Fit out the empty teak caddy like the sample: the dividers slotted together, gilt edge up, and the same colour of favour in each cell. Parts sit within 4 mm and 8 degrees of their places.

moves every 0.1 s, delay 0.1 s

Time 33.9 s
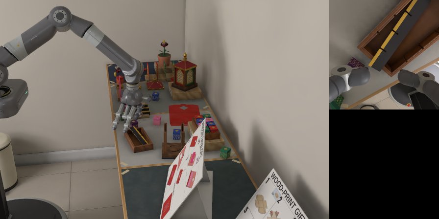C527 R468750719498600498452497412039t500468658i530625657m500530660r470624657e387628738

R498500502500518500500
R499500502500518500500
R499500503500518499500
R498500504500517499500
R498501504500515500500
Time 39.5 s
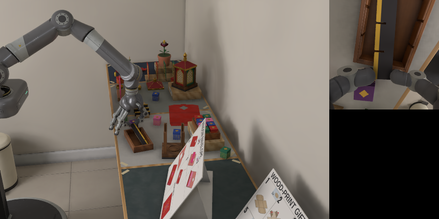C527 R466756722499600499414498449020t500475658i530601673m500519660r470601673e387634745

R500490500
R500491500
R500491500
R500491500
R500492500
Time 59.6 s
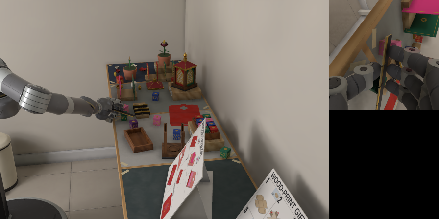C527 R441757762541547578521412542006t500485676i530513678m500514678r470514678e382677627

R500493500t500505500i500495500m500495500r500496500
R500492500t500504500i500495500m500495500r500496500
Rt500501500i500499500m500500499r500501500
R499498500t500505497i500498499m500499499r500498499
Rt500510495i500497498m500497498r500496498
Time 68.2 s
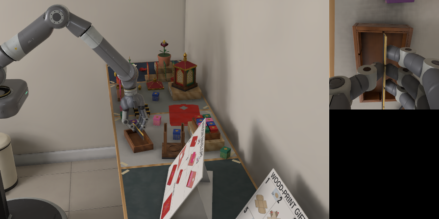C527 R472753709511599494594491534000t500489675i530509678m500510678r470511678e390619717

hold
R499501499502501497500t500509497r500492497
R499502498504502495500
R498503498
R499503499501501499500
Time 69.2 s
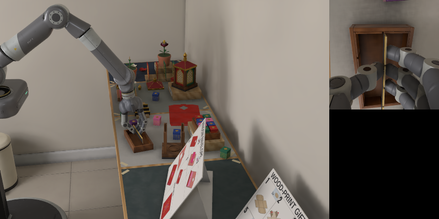C527 R471756709516599498594485531000t500489676i530509678m500510678r470510678e390618714

R500504500502500501500
R500508499503500501500
R500511498503500501500
R500508499
R500503499
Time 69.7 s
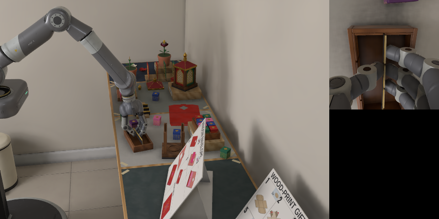C527 R471760709515599501594486531000t500489676i530509678m500510678r470510678e392620711

hold
hold
R500493499
R500485499
R500482500
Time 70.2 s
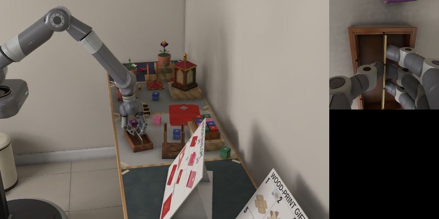C527 R471757709515599502594485531000t500489676i530509678m500510678r470510678e391619710

R500484500
R500488500
R500492500
R500496500
hold
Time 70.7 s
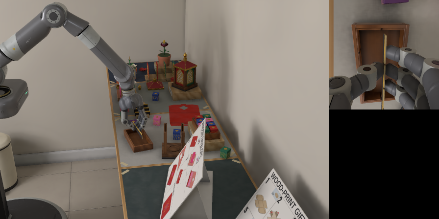C527 R471751709515599502594485531000t500489676i530509678m500510678r470510678e389616710

hold
hold
R500501501502499503500t500510496i500495498
R500502502504498505500
R501504501504498505500
R500505500503498503500
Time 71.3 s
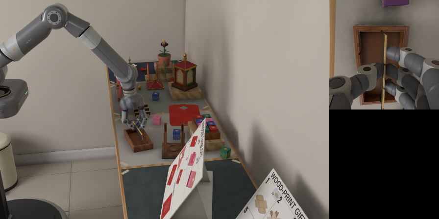C527 R471752710511599505594488532000t500489676i530509678m500510678r470510678e390617708

R500503500
hold
hold
R500502500500500501500
R499504500
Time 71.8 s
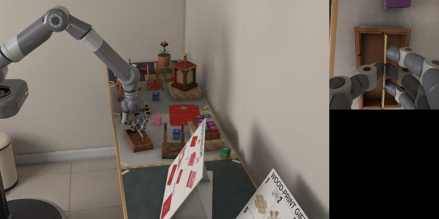C527 R471753710508599507594490533000t500489676i530509678m500510678r470510678e392619706

R500505499
R500504500
R500504500
R500505500
R500504501
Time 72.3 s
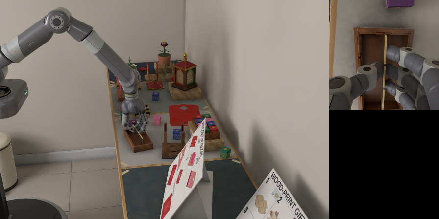C527 R471756709507599507594491533000t500489676i530509678m500510678r470510678e393620706

R499503502
R499503501501500500500
R500504499502500501500
R501508498503500501500
R500512499503500501500
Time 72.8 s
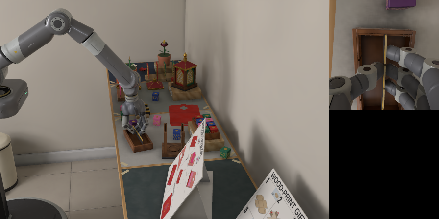C527 R471759710506599510594491533000t500489676i530509678m500510678r470510678e395623704

R500508499
hold
hold
Rt500508497i500496499m500496499r500495498
R500499500t500503499i500499499m500499499r500498499
R500498500t500499500i500501500m500501500r500501500
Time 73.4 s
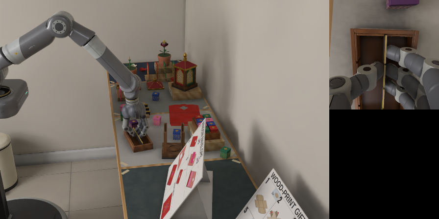C527 R471761710505599511594491533000t500489676i530510678m500510678r470510678e396624703

Rt500498500i500502500m500502500r500502500
Rt500496500i500503500m500503500r500503500
Rt500496500i500504500m500504500r500504500
Rt500494500i500505500m500505500r500505500
hold
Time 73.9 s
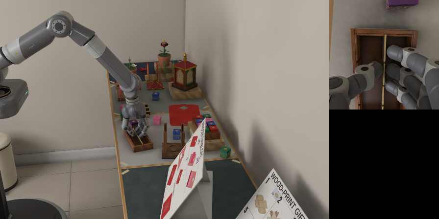C527 R471760710505599511594491533006t500485676i530514678m500514678r470514678e396624703

hold
R500488500t500497499i500503500m500503500r500503500
R500476502500501500500m500502500r500502500
R500473511500506500500
R500478521499511500500t500499500
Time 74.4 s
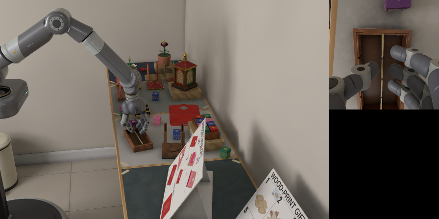C527 R471754710506599511595491531015t500480676i530518678m500518678r470518678e394621703

R501486524499515501500
R501493521499517501500
R501496518499518500500
R501497519499518500500
R501498520499517501500
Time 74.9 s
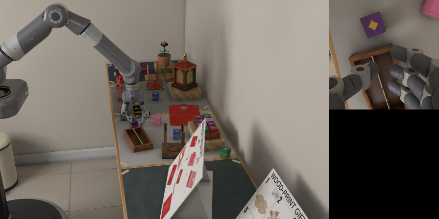C527 R472748723508599507600492497016t500479676i530519678m500518678r470518678e389617717

R501500520499517501500
R501501520499517501500
R501500520499517501500
R501500519499517501500
R500500519499517500500
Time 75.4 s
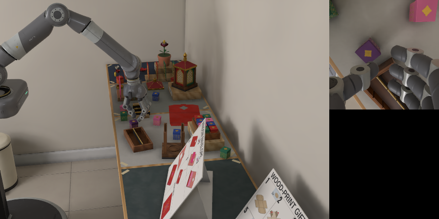C527 R472748734508600503593494464016t500479676i530519678m500518678r470518678e387621729

R501500520499517500500
R501500520500518501500
R501500519500518501500
R501500519499517501500
R501499520499517501500
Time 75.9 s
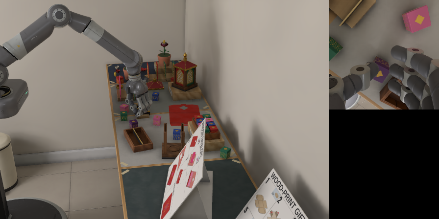C527 R472747745507600499576494435016t500479676i530519678m500518678r470518678e385625740

R501500519500517501500
R501501519500517501500
R501501519500517501500
R501501520500517501500
R501501519500517501500e498515516
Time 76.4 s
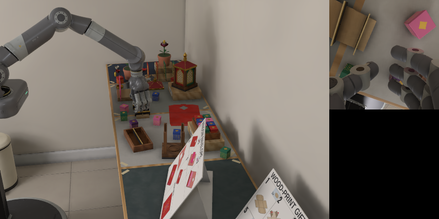C527 R473748755504600497553495415016t500479676i530519678m500518678r470518678e384631747

R501502519500517501500
R501504519500517501500
R501506518500515500500
R501508517501512500500
R501509512501507500500
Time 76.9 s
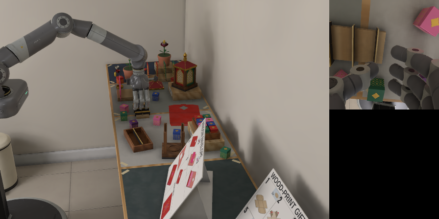C527 R473750766501600496524496403016t500479676i530519678m500518678r470518678e383639754

R501509505500503500500
R500505501
hold
hold
R500507500
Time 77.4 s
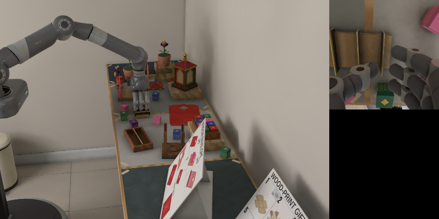C527 R473753768501600496519496402016t500479676i530519678m500518678r470518678e384643756

R500514500501500500500
R501515499
R501512499
R500509500
R499507501
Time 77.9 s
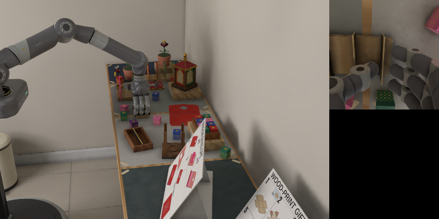C527 R473759768501600497519497402016t500479676i530519678m500518678r470518678e385646755

hold
R500501500
hold
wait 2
R500500500500501500500t500505500i500495500m500495500r500495500
hold
